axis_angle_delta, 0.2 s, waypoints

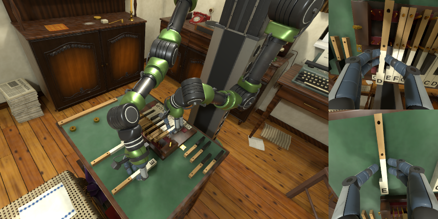R 675 119 805, 5 1 -100, -1 -100 -1, 21, tips 0 -19 145, 12 18 146, -12 19 146. L 445 75 841, 3 8 -100, -1 -100 -8, 6, tips 0 11 144, 12 -13 146, -12 -13 146. Base. Camera 869 364 1397, -58 -47 -66, -70 71 11

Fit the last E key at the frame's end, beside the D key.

right position: 0.0 0.0 -0.3; rotation: 0.41 -0.85 0.34 0.1; thumb: 0.0 0.0 0.0; index: 0.0 0.0 0.0; middle: 0.0 -0.1 0.0
left position: 0.0 0.0 -0.3; rotation: 0.11 -0.95 0.30 0.1; gripper: 0.0; thumb: 0.0 -2.7 -1.6; index: 0.0 2.5 -1.2; middle: 0.0 2.4 -1.2
base: 0.0 0.0 0.0
